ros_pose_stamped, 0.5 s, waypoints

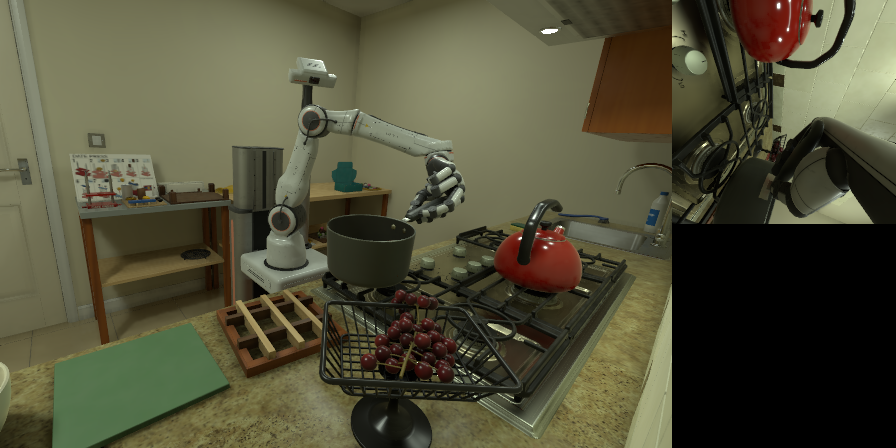R 581 56 1127, -10 -87 -48, 99 -11 -1, 12, tips 23 48 176, 33 75 177, 9 89 177, -14 61 79, -31 60 72. Base. Camera 1023 -616 1296, -72 64 -26, 65 76 6
pose: {position: {x: 0.5812, y: 0.0561, z: 1.1273}, orientation: {x: 0.638, y: 0.576, z: -0.383, w: 0.338}}
gripper: {position: 0.0125}
thumb: {thumb_x: 0.0228, thumb_y: 0.0483, thumb_z: 0.1756}
index: {index_x: 0.0334, index_y: 0.0747, index_z: 0.1775}
middle: {middle_x: 0.0090, middle_y: 0.0895, middle_z: 0.1774}
ring: {ring_x: -0.0141, ring_y: 0.0614, ring_z: 0.0792}
little: {little_x: -0.0311, little_y: 0.0597, little_z: 0.0717}
base: {forward: 0.0000, left: 0.0000, turn_left: 0.000}

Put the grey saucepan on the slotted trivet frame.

pose: {position: {x: 0.5667, y: -0.0580, z: 1.1305}, orientation: {x: 0.628, y: 0.566, z: -0.399, w: 0.355}}
gripper: {position: 0.0000}
thumb: {thumb_x: 0.0208, thumb_y: 0.0833, thumb_z: 0.1596}
index: {index_x: 0.0299, index_y: 0.0620, index_z: 0.1724}
middle: {middle_x: 0.0081, middle_y: 0.0685, middle_z: 0.1674}
ring: {ring_x: -0.0143, ring_y: 0.0618, ring_z: 0.0789}
little: {little_x: -0.0305, little_y: 0.0597, little_z: 0.0718}
base: {forward: -0.0002, left: 0.0000, turn_left: 0.000}
